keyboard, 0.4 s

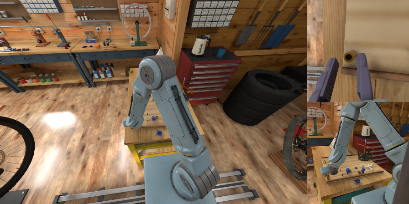R -134 650 401, -16 85 50, 95 -1 31, 31. Base. Camera 709, 0 74 67, 100 0 0

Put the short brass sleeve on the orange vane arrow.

> a6 f14 w5
